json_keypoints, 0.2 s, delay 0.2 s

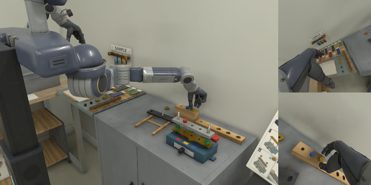R 679 -217 995, 0 0 -100, 100 1 0, 30, tips 15 24 125, 24 69 126, 6 70 126, -10 40 66, -21 39 60. L 323 331 1303, 0 -1 -100, -97 -26 0, 96, tips 15 12 123, 21 -106 124, 4 -106 125, -13 -107 122, -28 -104 102. Base. Camera -254 -840 1555, 60 69 -40, 74 -67 -2
{"right": {"points": [679.1, -216.6, 1115.3, 654.0, -217.1, 995.3, 704.0, -216.4, 995.3], "thumb": [14.9, 24.5, 124.6], "index": [24.1, 69.3, 125.7], "middle": [6.2, 69.8, 125.8], "ring": [-9.7, 39.8, 65.9], "little": [-21.1, 39.3, 59.7]}, "left": {"points": [322.8, 331.8, 1422.6, 266.6, 315.8, 1302.8, 378.6, 346.1, 1302.4], "thumb": [15.0, 12.0, 123.1], "index": [21.1, -105.7, 124.2], "middle": [4.0, -106.2, 125.3], "ring": [-12.5, -106.9, 121.5], "little": [-28.1, -104.4, 102.2]}, "base": [0.0, 0.0, 0.000]}

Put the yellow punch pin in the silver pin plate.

{"right": {"points": [678.7, -215.7, 1101.9, 654.0, -216.1, 981.9, 703.6, -215.3, 981.9], "thumb": [15.0, 24.5, 124.6], "ring": [-9.8, 39.8, 65.0], "little": [-21.7, 39.1, 59.2]}, "left": {"points": [322.8, 331.6, 1422.6, 266.6, 315.6, 1302.8, 378.5, 346.0, 1302.4]}, "base": [0.0, -0.1, 0.000]}
